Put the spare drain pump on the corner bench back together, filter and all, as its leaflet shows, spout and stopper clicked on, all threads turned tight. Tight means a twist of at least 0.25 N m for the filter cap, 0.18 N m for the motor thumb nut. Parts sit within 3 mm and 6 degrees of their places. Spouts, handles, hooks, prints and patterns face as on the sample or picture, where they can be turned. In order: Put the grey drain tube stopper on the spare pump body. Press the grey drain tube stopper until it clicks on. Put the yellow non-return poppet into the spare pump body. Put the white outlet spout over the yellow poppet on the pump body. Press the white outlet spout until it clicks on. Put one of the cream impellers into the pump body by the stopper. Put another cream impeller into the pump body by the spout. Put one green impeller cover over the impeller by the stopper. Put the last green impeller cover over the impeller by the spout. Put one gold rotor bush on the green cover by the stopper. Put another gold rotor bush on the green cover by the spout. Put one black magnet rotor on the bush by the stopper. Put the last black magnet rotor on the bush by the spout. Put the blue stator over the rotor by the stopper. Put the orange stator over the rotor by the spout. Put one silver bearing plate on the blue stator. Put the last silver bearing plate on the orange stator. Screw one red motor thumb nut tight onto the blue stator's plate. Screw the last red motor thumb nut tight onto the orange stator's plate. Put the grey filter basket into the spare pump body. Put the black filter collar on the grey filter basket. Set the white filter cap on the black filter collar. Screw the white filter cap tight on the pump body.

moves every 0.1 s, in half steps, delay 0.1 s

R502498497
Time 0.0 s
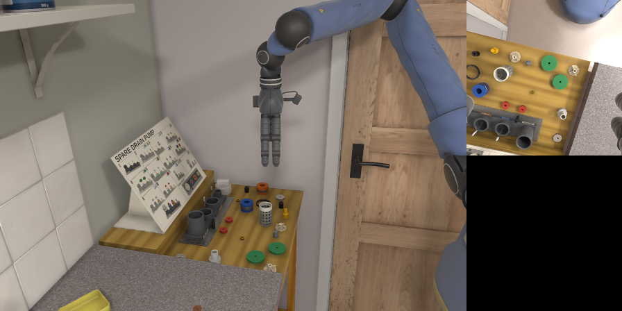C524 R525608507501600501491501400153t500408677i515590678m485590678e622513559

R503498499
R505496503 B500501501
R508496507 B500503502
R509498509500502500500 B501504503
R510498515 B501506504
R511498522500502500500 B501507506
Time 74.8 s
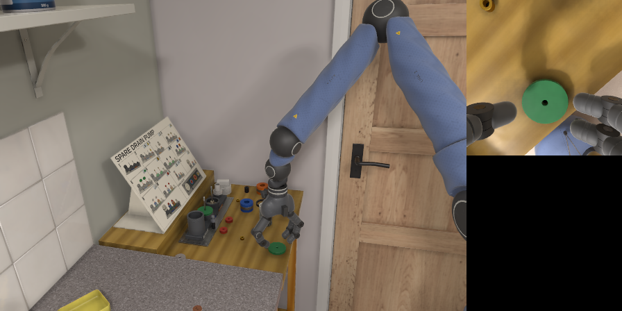C524 R529692503500600500590500544057t500460665i515539667m485539667e604525522

R503532499
R500524500
R503512499
hold
hold
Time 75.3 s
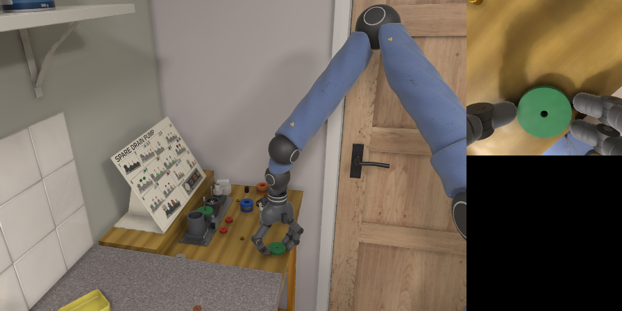C524 R529696503500600500590500545057t500460665i515539667m485539667e601529524

hold
R501500498t500502498i500496494m500496494
R501502498t500505493i500495493m500495493
R501502498i500495494m500495494
R501502498t500502498i500495498m500501500
Rt500499504i500499501m500499501
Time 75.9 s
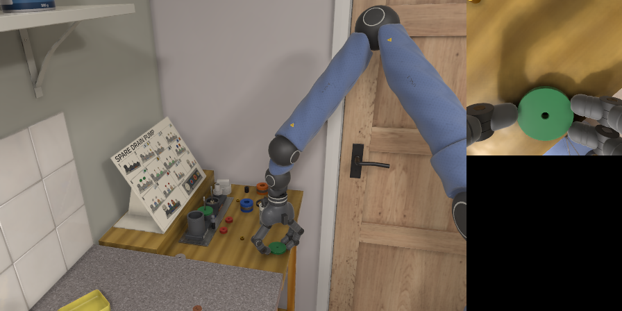C524 R529697503500600500590500545050t500463660i515535661m485535661e601530525

Rt500502504i500498501m500497500
Rt500505502i500497500m500495499
hold
R503496499t500506497i500496497m500495497
R501480503
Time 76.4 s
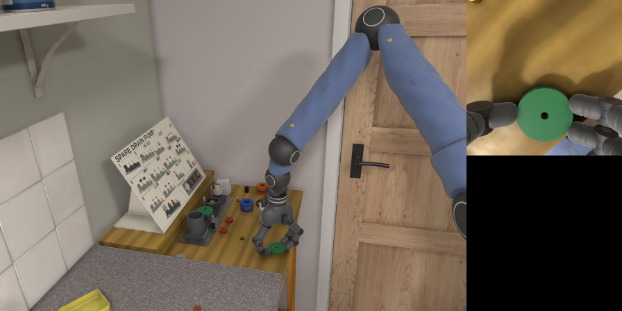C524 R529697503500600500590500545050t500462663i515534661m485535662e601529525

R492460510e507478483
R478440527i500497499e511470476
R462430543m500496499e509474480
R450432557e502484485
R443442566
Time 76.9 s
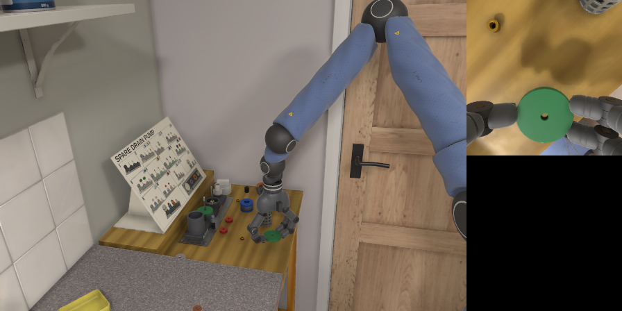C524 R521683512500600500590500544049t500462662i515534660m485534660e604522519

R440452572503500499500e488516509
R439456573e486532524
R438460575
R438464575
R436466574
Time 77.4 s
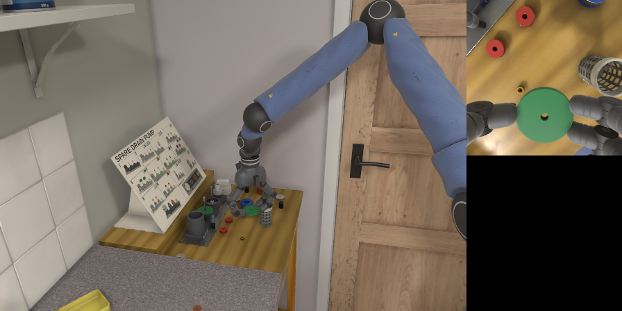C524 R505672532501600500590499544049t500462662i515534660m485534660e599525520

R436470574
R435474576
R434478578
R435482580
R436486579
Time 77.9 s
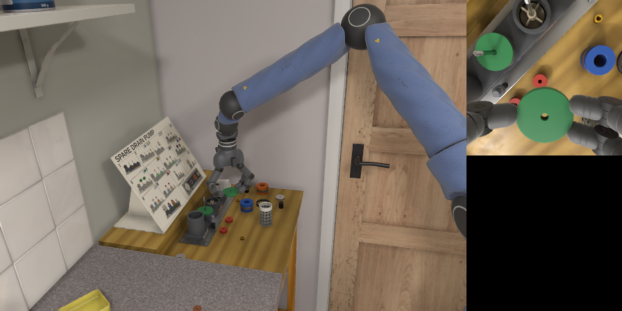C524 R486667552501600500590499544049t500462662i515534660m485534660e584530517

R437492577
R441500570
R457512552
R476518530
R493510512
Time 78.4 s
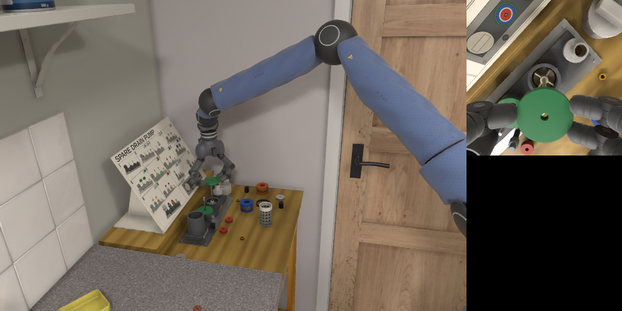C524 R473668568501600500590499544049t500462662i515534660m485534660e569539515

hold
hold
R502496497
R501498498
hold
